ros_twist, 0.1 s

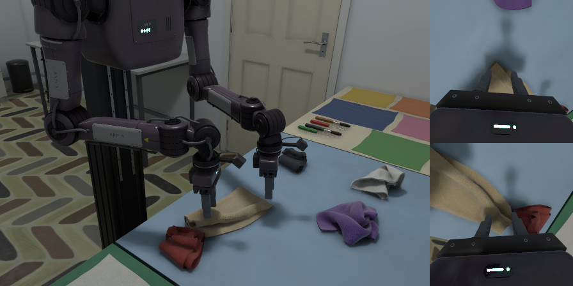R 393 -88 857, 11 -2 -99, 41 -91 6, 44. L 475 89 854, 10 0 -100, 41 -91 4, 43. Base. Camera 853 -688 1425, -53 72 -45, 80 60 2

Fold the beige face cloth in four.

right_twist: {linear: {x: 0.008, y: 0.005, z: 0.006}, angular: {x: 0.00, y: -0.03, z: -0.10}}
right_gripper: {position: 0.044}
left_twist: {linear: {x: 0.006, y: -0.012, z: 0.000}, angular: {x: -0.02, y: 0.02, z: -0.18}}
left_gripper: {position: 0.043}
cmd_vel: {linear: {x: 0.000, y: 0.000}, angular: {z: 0.00}}
